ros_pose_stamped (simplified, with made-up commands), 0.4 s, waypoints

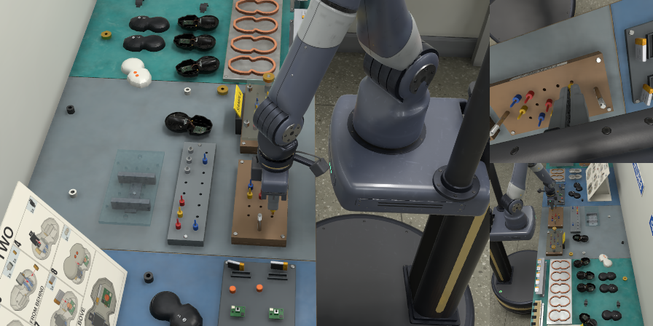R 293 185 872, 0 0 -100, 2 100 0, 2. Base. Camera 313 1020 1902, 3 -67 -74, -100 -5 0
pose: {position: {x: 0.2933, y: 0.1852, z: 0.8717}, orientation: {x: 0.010, y: 1.000, z: 0.000, w: 0.002}}
gripper: {position: 0.0025}
base: {forward: 0.0000, left: 0.0000, turn_left: 0.000}

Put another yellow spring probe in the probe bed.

pose: {position: {x: 0.2945, y: 0.1858, z: 0.8634}, orientation: {x: 0.010, y: 1.000, z: 0.000, w: 0.002}}
gripper: {position: 0.0005}
